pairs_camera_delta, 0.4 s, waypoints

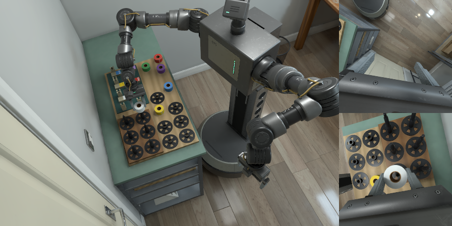R -171 -36 1636, 23 81 53, -94 32 -8, 54. L 324 245 1148, 12 53 84, 60 64 -48, 110. Base. Camera 1500, -12 -53 -84

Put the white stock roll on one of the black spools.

R: position x=+2 y=+22 z=+37 rotation rx=+0.5 ry=+0.4 rz=-0.3 grip=-4 | L: position x=+0 y=+0 z=+0 | base forward=+0 left=+0 turn_left=+0.0
